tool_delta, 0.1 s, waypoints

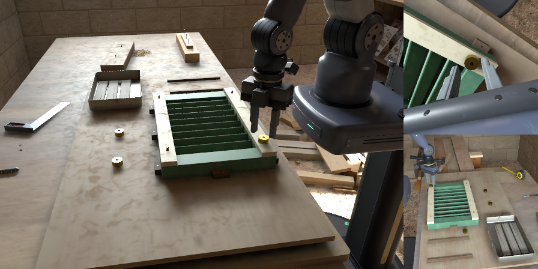R 149 407 760, 0 100 0, 83 0 -55, 38. Base. Camera 520, 0 48 88, 100 0 0

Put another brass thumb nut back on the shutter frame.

R490485492500500480504 B500500501
